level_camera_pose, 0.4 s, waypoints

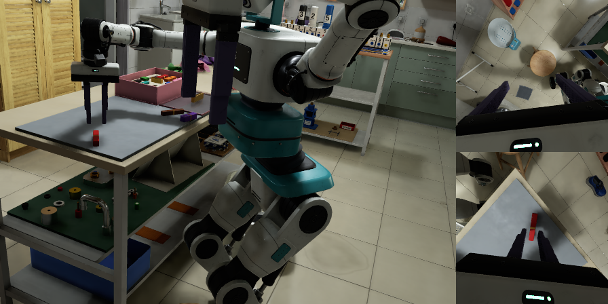R -350 429 1188, 0 100 1, -96 0 -27, 32. L -22 184 638, 0 100 0, -38 0 92, 128. Base. Camera 508, 4 38 92, 99 -10 0
R413607547500600501404500473032 L495546409500600500462500592128 B500500500

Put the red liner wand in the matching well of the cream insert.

R412619546500600500404500471032
